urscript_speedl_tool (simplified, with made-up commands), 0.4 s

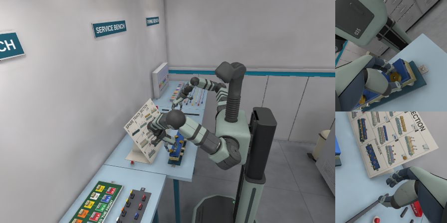R 39 696 1289, 0 100 0, -98 0 -19, 32, tips 13 17 105, 20 61 105, 5 62 105, -8 34 55. L -23 757 877, 0 100 0, -100 0 0, 17, tips 14 -24 104, 20 -55 105, 5 -53 105, -8 -36 47. Base. Camera 842, -3 48 88, 100 6 0

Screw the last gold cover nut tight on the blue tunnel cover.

right: speedl(in_tool([0.000, -0.001, 0.000, 0.00, 0.00, 0.00]), a=5)
right: rq_move(154)
right: set_thumb([0.000, 0.000, 0.000])
right: set_index([0.000, 0.000, 0.000])
right: set_middle([0.000, 0.000, 0.000])
right: set_ring([0.000, 0.000, 0.000])
left: speedl(in_tool([-0.001, 0.000, -0.001, 0.00, -0.01, 0.95]), a=5)
left: rq_move(242)
left: set_thumb([-0.002, 0.042, 0.016])
left: set_index([0.004, -0.024, 0.007])
left: set_middle([0.002, -0.019, 0.008])
left: set_ring([0.000, 0.000, 0.000])
set_base([0.000, 0.000, 0.000])
